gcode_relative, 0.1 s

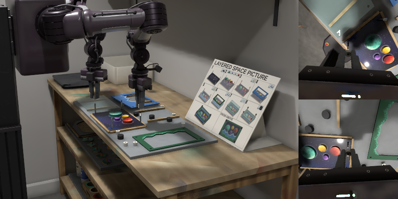R 426 -63 111, 0 0 -100, 15 -99 0, 14. L 300 152 111, 0 0 -100, 71 -70 -1, 15. Base. Camera -229 -1536 609, 41 87 -28, 90 -43 0

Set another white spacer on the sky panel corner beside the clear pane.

T1 G91 G1 X0.4 Y0.3 Z-6.2 A0.0 B0.0 C0.0 S0.0
T2 G91 G1 X0.5 Y0.4 Z-5.6 A0.0 B0.0 C0.0 S0.0
